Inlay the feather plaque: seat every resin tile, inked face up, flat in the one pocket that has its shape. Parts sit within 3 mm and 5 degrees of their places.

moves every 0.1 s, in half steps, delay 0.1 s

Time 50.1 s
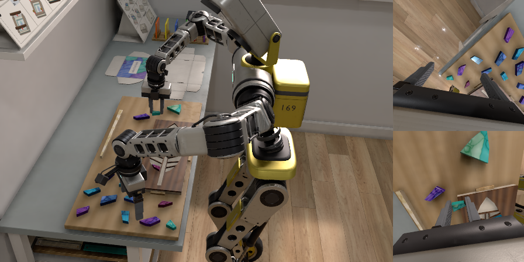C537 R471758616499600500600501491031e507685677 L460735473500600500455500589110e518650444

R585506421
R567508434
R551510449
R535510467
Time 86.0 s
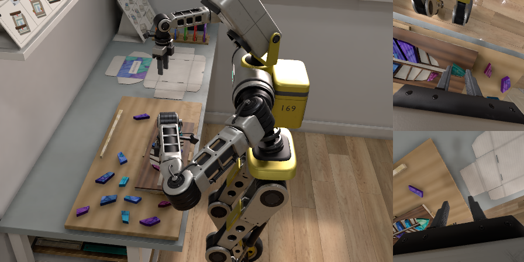C537 R470736667500600500535500594045e539677691 L483757536500600500479500402031e491707464

L489500627501584498500
L489500627500584500500
L489500627502584501500
L489500627503584499500
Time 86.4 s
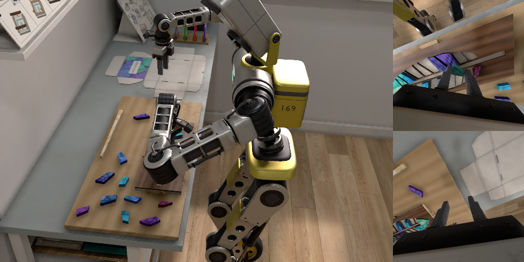C537 R470736667500600500535500594045e539677691 L480757563500600499425499433031e479708491

L490502626501582498500
L490504621501578498500
L491506610503572499500
L492506589503558499500
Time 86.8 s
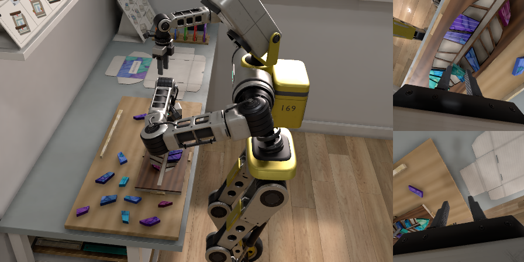C537 R470736668500600500535500594045e539677691 L478758589501600499401501485031e476704517

L494510567503544499500
L496510545503530499500
L496510526502516501500
L498510511502506501500
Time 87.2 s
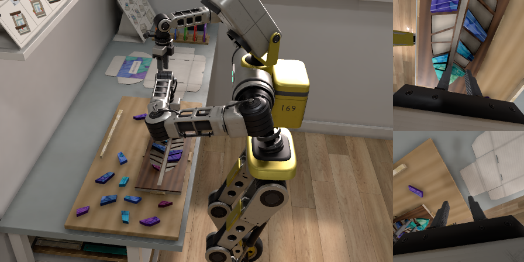C537 R470736667500600500535500594045e539677691 L477760599501600499400501510031e478703527

L499508502
L500506500
hold
hold
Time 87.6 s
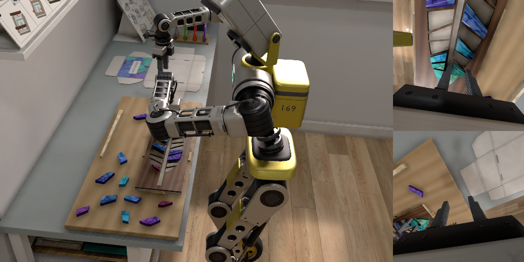C537 R470736667500600500535500594045e539677691 L477761600500600500401500510031e478703527

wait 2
L500504500
L502508501500502500500
L502510501
L502510501
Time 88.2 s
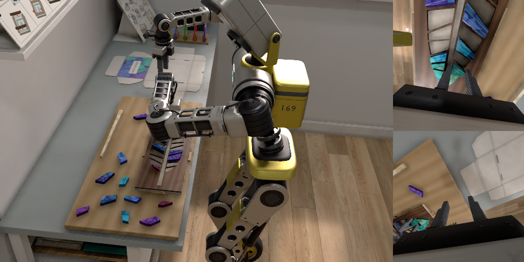C537 R470736667500600500535500594045e539677691 L477762600500600500401500511031e479704527

L500512500
L500512500
L500510500
hold
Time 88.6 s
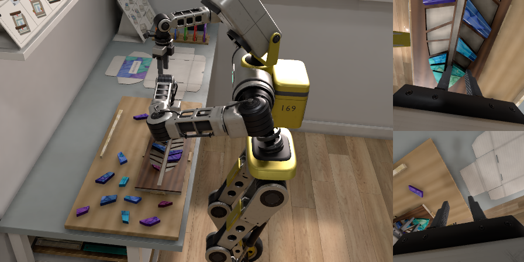C537 R471736667500600500535500594045e539677691 L477765600500600500401500511031e479705528

L500504500500500500505
hold
hold
hold
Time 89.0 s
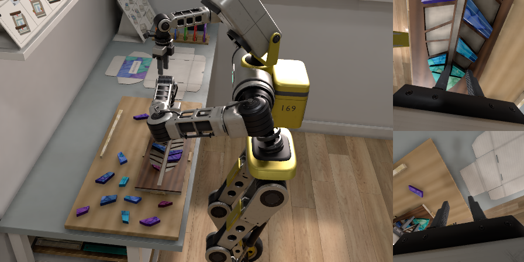C537 R471736667500600500535500594045e539677691 L477765600500600500401500511036e479705528

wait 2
L499488502
L498476499500498500500
L492470486500486500500
L485472467500468500500
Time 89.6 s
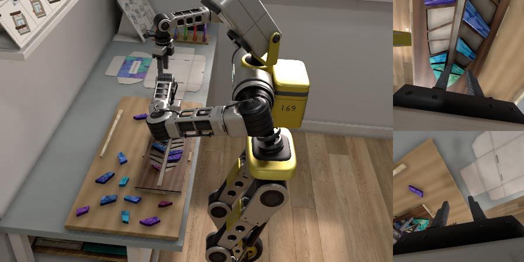C537 R471736668500600500535500594045e539677691 L477761599500600500400500507036e478703526

L476476447500446500500
L466482429500428500518
L459490415500414500500
L456494404500406500500
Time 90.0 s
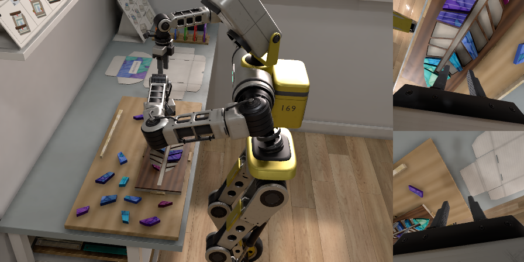C537 R470736667500600500535500594045e539677691 L470757584500600500409501458054e475703512

L454498400499400502500
L453500402498400499500
L453500402498400499500
L454500400500400500500
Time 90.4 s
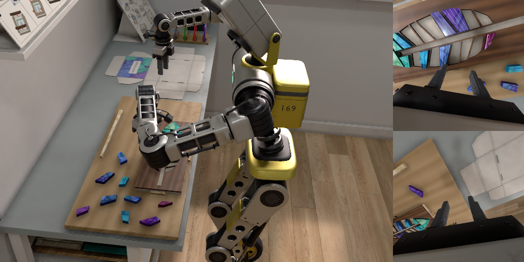C537 R470736667500600500535500594045e539677691 L460757563501600500461500408054e477705493

L455500401499400502500
L454500400497400501500
L453500402498400499500
L453502402500400500500
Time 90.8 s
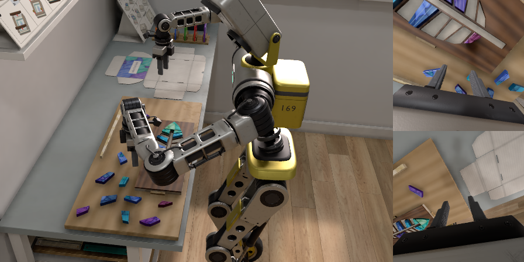C537 R471736667500600500535500594045e539677691 L450757542500600500534500406054e483706477

L454502400499400502500
L455502401499402502500
L456506409500408500500
L460510416500416500500
